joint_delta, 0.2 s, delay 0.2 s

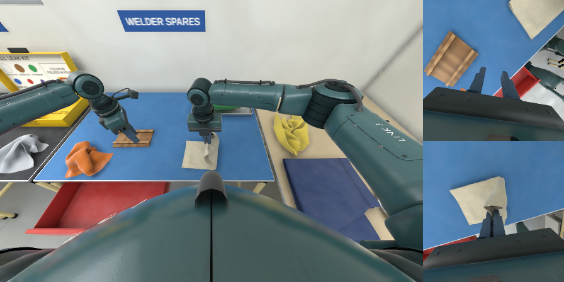R joints 82 8 -93 83 81 -89 80, 450 15 907, 0 -7 -100, -8 -99 7, 3. L joints 74 64 -79 103 90 -82 -22, 447 288 936, 1 -17 -98, -87 -49 8, 34. Torso joints 416. Base. Head 0 52. Camera 105 0 1337, 62 0 -78, 0 -100 0

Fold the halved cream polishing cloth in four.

R489401485389490483489501 L500500500500500500499500 B500500500
